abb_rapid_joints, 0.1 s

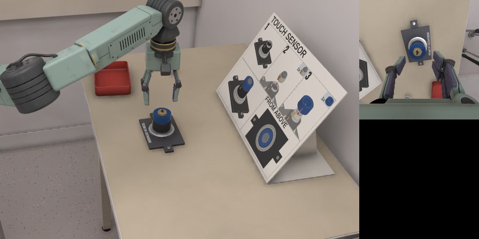R joints 50 115 -78 95 -64 99 129, 713 27 124, 0 1 -100, -98 -18 0, 64. Torso joints 573. Base. Camera 784 -1052 874, -1 79 -61, 100 6 6
MoveAbsJ [49.6,114.7,-77.8,94.8,-63.8,98.8,129.5], vmax, fine, tool0;
g_MoveTo 64.4;
Set_torso [572.7];
Set_base [0.0,0.0,0.0];

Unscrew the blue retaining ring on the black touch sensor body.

MoveAbsJ [49.5,114.3,-78.6,95.1,-64.3,98.4,129.4], vmax, fine, tool0;
g_MoveTo 60.4;
